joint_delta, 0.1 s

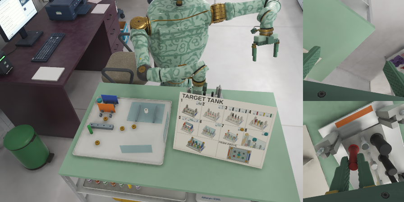R joints 78 11 -69 86 116 -132 53, 496 -20 89, 0 0 -100, -90 44 0, 15. L joints 135 85 -110 127 119 -102 74, 428 378 231, 38 0 -92, 0 100 0, 110. Torso joints 306. Base. Camera 1342 -380 1056, -68 9 -73, 21 97 -8

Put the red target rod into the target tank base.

R493501501500490504494485
